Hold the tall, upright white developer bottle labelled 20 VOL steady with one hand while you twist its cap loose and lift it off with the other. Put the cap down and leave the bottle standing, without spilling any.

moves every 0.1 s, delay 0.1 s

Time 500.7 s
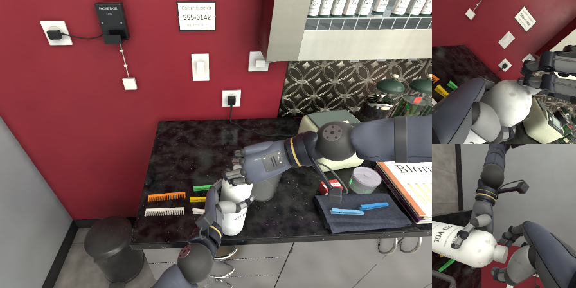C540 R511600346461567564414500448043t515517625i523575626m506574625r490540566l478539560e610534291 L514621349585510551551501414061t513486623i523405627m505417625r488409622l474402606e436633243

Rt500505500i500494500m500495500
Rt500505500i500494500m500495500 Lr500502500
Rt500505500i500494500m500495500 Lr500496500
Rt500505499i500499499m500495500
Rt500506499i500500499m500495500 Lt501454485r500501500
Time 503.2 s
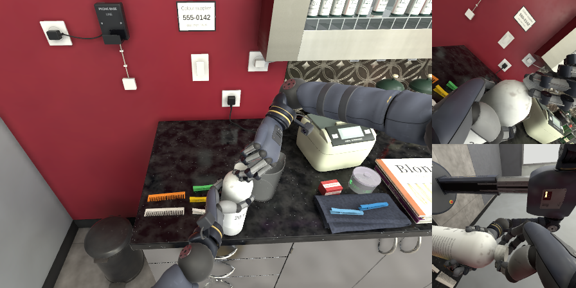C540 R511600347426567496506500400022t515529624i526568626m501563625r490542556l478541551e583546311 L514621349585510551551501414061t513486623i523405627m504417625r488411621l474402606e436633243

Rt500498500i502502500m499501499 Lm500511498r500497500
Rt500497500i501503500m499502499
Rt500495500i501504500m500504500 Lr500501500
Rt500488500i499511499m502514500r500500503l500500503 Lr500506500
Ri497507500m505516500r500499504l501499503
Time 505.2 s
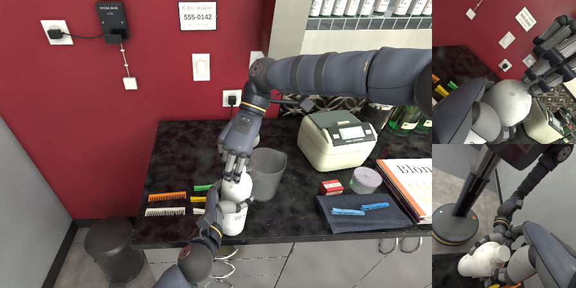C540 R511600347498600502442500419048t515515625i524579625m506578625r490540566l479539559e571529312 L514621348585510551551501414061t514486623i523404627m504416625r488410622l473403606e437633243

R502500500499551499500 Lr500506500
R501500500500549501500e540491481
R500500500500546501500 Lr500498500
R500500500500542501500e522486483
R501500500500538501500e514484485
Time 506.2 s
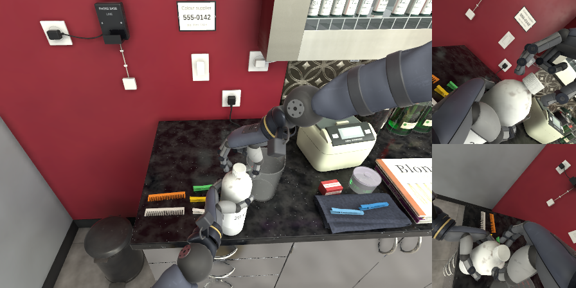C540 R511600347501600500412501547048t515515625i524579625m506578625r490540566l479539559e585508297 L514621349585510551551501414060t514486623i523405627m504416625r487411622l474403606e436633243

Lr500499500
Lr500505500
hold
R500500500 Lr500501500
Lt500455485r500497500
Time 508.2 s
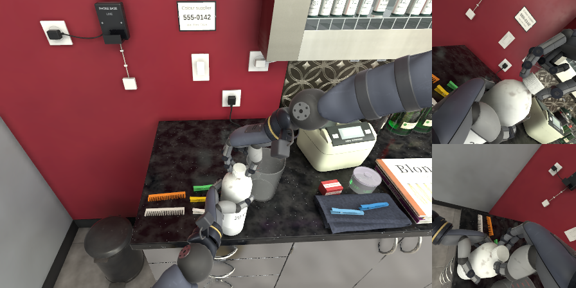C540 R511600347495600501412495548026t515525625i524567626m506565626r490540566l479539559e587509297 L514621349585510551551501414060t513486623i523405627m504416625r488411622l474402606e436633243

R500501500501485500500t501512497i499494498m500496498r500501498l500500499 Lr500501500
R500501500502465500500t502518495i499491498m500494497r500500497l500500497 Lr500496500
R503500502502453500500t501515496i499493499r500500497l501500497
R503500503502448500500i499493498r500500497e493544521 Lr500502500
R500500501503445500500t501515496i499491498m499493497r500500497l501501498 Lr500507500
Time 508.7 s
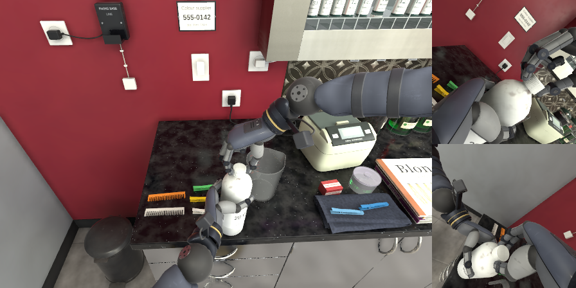C540 R511600347495600501400495496024t516527625i524567626m507565626r490540563l479539557e594527301 L514621348585510551552501414060t513486623i523405627m504416625r488409622l474402606e435633243

R498500499503444500500t500517495i499490497m499492497r500500497l500500498
R499500499503444499500t500518494r500500497l500500498 Lt499455485r500497500
R501500500503445499500t500518495r500500497l500500498
R502500500503445499500i498490497l500501498
R501500500503445499500r500501498l500501498 Lr500506500
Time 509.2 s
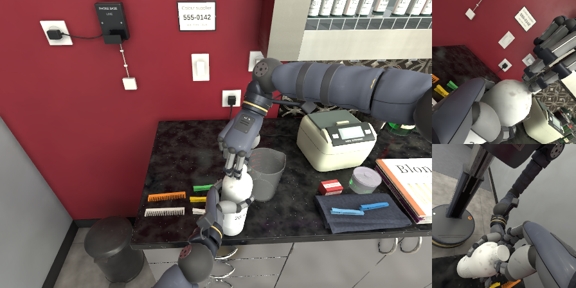C540 R511600347494600501462498407023t515527624i524567626m506565626r491540559l479540553e571539314 L514621349585510551552501414060t513486623i523405627m504416625r488409622l474402606e436633243

R500500500503445499500e455498507
R500500500503445498500 Li499516502r500504500l500507503
R501500500503445498500r499501499l500501499 Li499517502r499496500
R502500501503445499500
R502500501503445500500e491484497 Lr500499500
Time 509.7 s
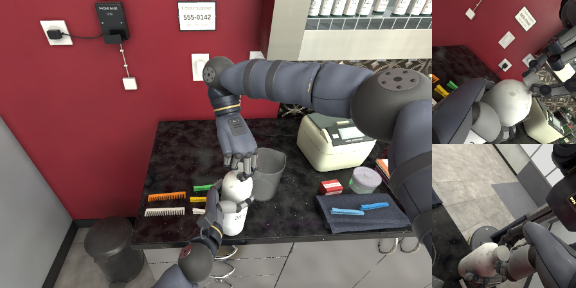C540 R511599347495600500561503421023t514527624i524566625m506565626r490541557l478542551e553537316 L514621349585510551552501414060t513486623i523405627m504416625r487409622l474402606e436633243

R502500501503445500500t502518495r500501499 Lt499455486r500506500
R502500501503445500500
R501500501503446500500 Li499517502r500502500
R501499501503446500500 Lr500496500
R501499501503445500500e523481492
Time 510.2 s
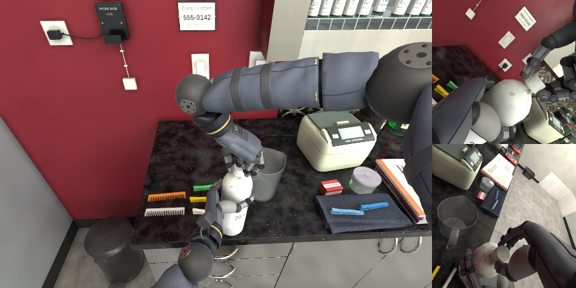C540 R511599347495600500599505512023t514527625i524566625m506565625r490542556l478542551e558527314 L514621349585510551552501414061t514486623i523404627m504416625r488411622l473402606e436633244

R502500501503445500500 Lr500502500
R502499501503446500500 Lr500506500
R501499502503446500500
R501500502503446500500 Lr500499500
R501500501503446500500e547501484 Lr500496500
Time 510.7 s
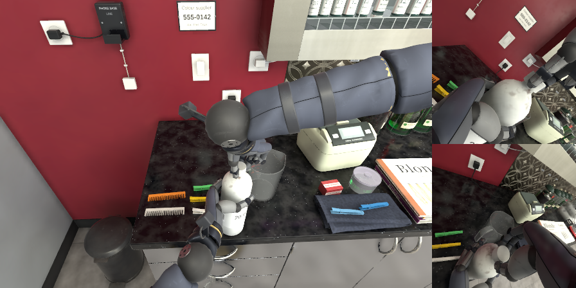C540 R511599347495600500540502592023t514527625i524566625m506565625r490542556l478542551e577522308 L514621349585510551552501414061t514486623i523404627m504416625r488412622l473402606e436633244

R501500501503445500500 Lr500498500l501507503
R501499501503448500500 Lr500505500
R501500501502453501500e533504482
R501501501502458501500e521497485
R500500502502464501500 Lr500497500
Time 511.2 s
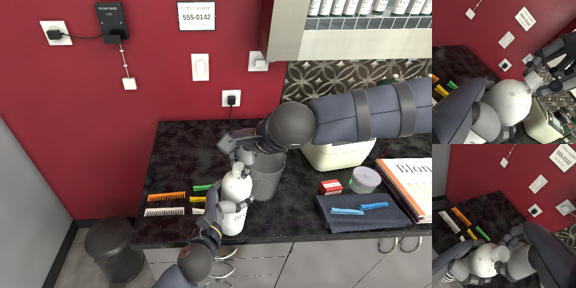C540 R511599347496600501450497587023t514527625i524566625m506565625r490542556l478542551e596523299 L514621348585510551551501414060t513486623i523405627m504416625r488412622l474402606e436633243

R500499502501469500500
R501500502501472500500 Lr500499500
R501498502501479501500t503519495r500501500e510515499 Lr500506500
R501496501
R502492501 Lr500501500
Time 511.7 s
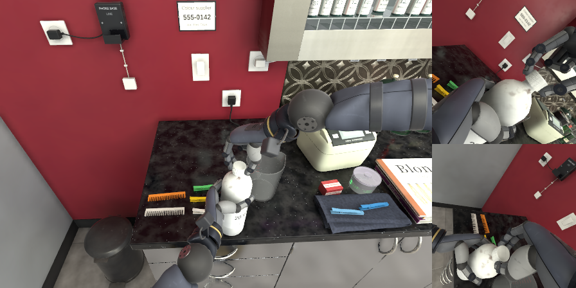C540 R511598347494600501419495559023t514527625i524566625m506565625r490543556l478542551e600526297 L514621348585510551551501414060t513486623i523405627m504416625r488412622l474402606e436633243

R501487500 Lr500496500
R501483500
R501481501 Lr500503500
R502486501 Lt498455485r500506500
hold
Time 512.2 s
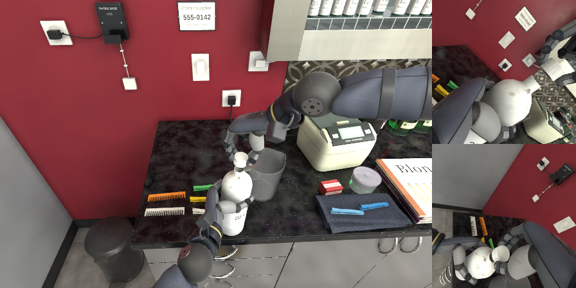C540 R511589347494600501419495558023t514527625i524566625m506565625r490543556l478542551e602525295 L514621349585510551551501414060t513486623i523405627m504416625r488412622l474402606e436633243

R501499500 Lr500499500
Lr499497500
Lr500499500
R507498502500503500500 L502498500499500500500i499516502r500505500
R517494503500508499500 L504486500
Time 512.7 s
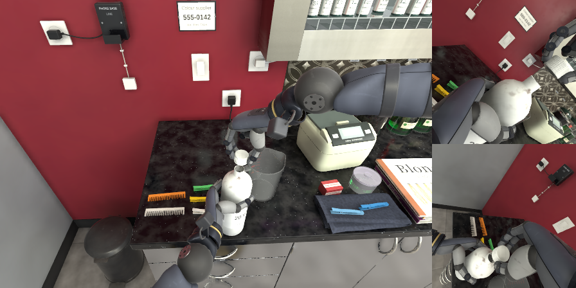C540 R513589347495600501420495560023t514527625i524566625m506565625r490543556l478542551e603524294 L514621348585510551551501414060t512486623i523405627m504416625r488411622l473402606e436633243

R528491503500514499500 L500473501500499499500t499455486r500502500e494497513
R536490502500520499500 L491466503501497499500r500496499l503507503e491496515
R544494502500524499500 L475472507500494499500e487497510
R549501503499527498500 L459482511500492499500t500455486r500501500e482497503
R550513504499527498500e522514481 L451492517501491499500r500505500l502508503e480497501
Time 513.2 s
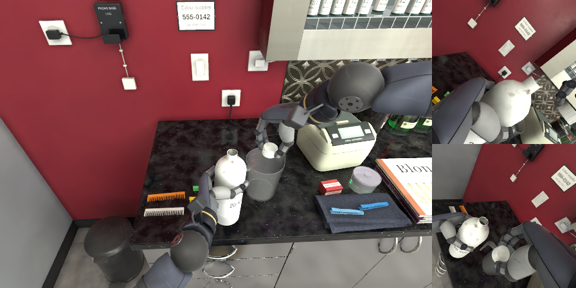C540 R533586349497600502449497586023t514527625i524566625m506565625r490543556l478542551e612522283 L504608352581509558558500419061t512486623i522405627m504416625r488409621l473402606e430631248

R547525505499526498500e521527487 L452497524501491499500
R542536504499523499500e516529492 L456498530500491499500r500498500
R536543504499520499500e510523496 L460498534500491499500
R529548502499516498500e506526501 L462499537500490500500
R522550501499513498500e504529504 L463499539500490499500r500503500
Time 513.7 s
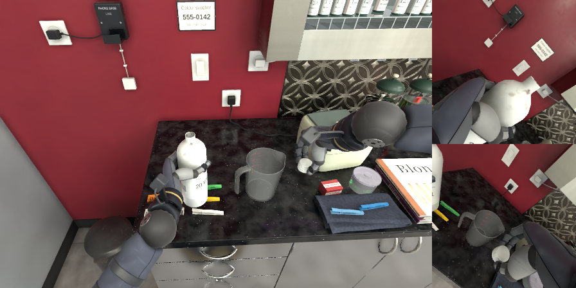C540 R555606351500600500487500599023t514527625i524566625m506565625r490543556l478542551e620536278 L480607369570507571571499430061t512486623i522405627m504417625r488409622l473402606e424629253

R516552501499509499500e501525506 L465498541500491499500r500506500
R512553501500506500500e498521508 L468499541500491500500r500503500
R508551500500504500500 L470501540500491500500r500497500l503508503
R503547499 L473503537499491500500
R500543499 L475505533499492500500
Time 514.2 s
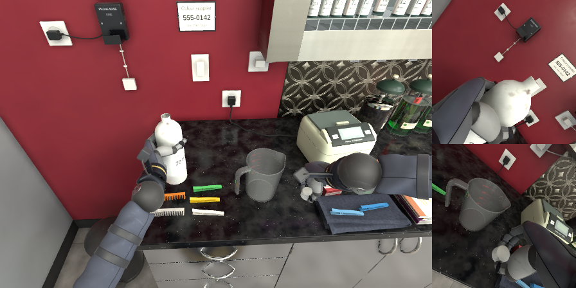C540 R561632351500600499498501600023t514527625i524566625m506565625r490543556l478542551e620547282 L464608390559505581581498441061t512486623i522405627m504417625r488410622l473402606e428626263

R500539499e495526507 L477507530500493500500i501516502r500505500e512493520
R500534499 L481513525500494501500r500507500e512494516
R500530499 L486516519500495501500r500503500e514495512
R500524499 L491517512r500496500
R500521499 L495518507499498500500
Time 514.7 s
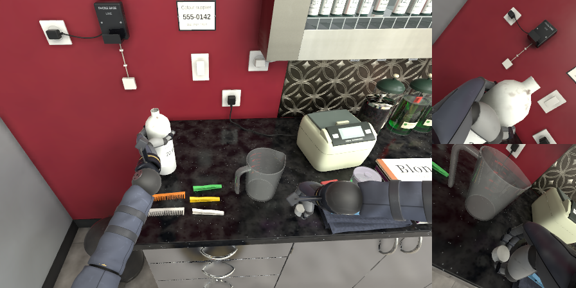C540 R561652351500600499498501600023t514527625i524566625m506565625r490543556l478542551e616559286 L453615405550505587587499450060t512486623i523405627m504417625r488411622l473402606e436621273

R500516499 L497516503r500499500
R500513499 L499512501t501455485r500507500
R500508499 L499507499
L500503499t501455486r499500500
Lr500496500l502508503
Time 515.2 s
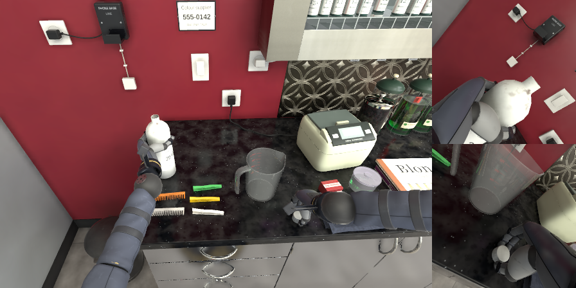C540 R561658352500600499498501600023t514527625i524566625m506565625r490543556l478542551e614563288 L452621406549506587587499451060t512486623i523405627m504417625r488412622l473402606e440621274

hold
Lt499458488i500512502m500507499r500498500l501504502
Lt490506499i501489497m500483500r500489500l498490494
Lt486524498i501484495m500479500r499484498l499491495
Lt486524497i502482493m500479499r499485498
